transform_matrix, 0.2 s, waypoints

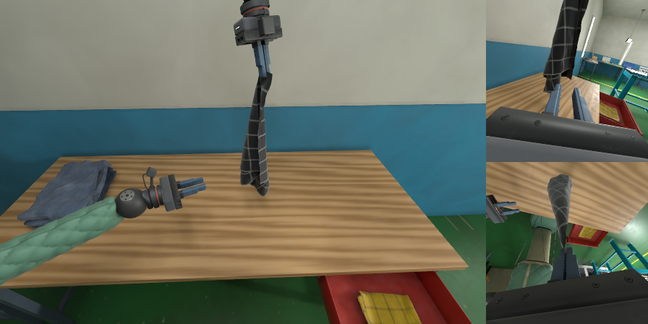R 712 -53 1431, -32 -20 -93, 52 -85 0, 2. L 613 141 1110, 40 -92 -3, -92 -40 0, 22. Base. Head 0 40. Camera 148 4 1604, 76 0 -65, 0 -100 0
right matrix: 0.790 0.524 -0.319 0.712 0.485 -0.852 -0.198 -0.053 -0.375 0.001 -0.927 1.431; gripper: 0.002
left matrix: 0.016 -0.916 0.400 0.613 -0.027 -0.401 -0.916 0.141 0.999 0.004 -0.032 1.110; gripper: 0.022
base: 0.000 0.000 0.000
head: -0.001 0.701

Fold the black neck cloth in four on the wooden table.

right matrix: 0.788 0.527 -0.317 0.711 0.487 -0.850 -0.201 -0.054 -0.375 0.004 -0.927 1.431; gripper: 0.000
left matrix: 0.016 -0.916 0.400 0.613 -0.028 -0.401 -0.916 0.141 0.999 0.003 -0.032 1.110
base: 0.000 0.000 0.001
head: -0.001 0.708
